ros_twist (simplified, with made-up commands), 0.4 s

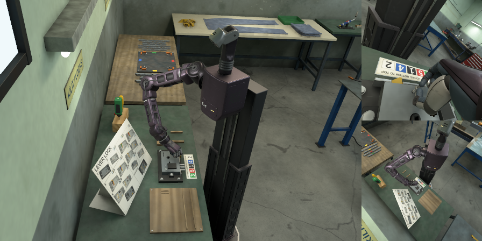R 185 -143 48, -15 7 -99, -49 86 13, 0, tips 15 28 91, 15 46 92, 6 37 57, -9 35 51, -18 34 46. Base. Camera 1017 941 1270, -50 -64 -58, -82 57 7

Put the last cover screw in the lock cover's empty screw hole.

twist: {linear: {x: 0.000, y: 0.001, z: -0.005}, angular: {x: 0.00, y: 0.00, z: 0.00}}
gripper: {position: 0.001}
thumb: {thumb_x: -0.002, thumb_y: -0.001, thumb_z: 0.001}
index: {index_x: 0.001, index_y: -0.003, index_z: -0.001}
middle: {middle_x: 0.000, middle_y: 0.000, middle_z: 0.000}
ring: {ring_x: 0.000, ring_y: 0.000, ring_z: 0.000}
little: {little_x: 0.000, little_y: 0.000, little_z: 0.000}
cmd_vel: {linear: {x: 0.000, y: 0.000}, angular: {z: 0.000}}
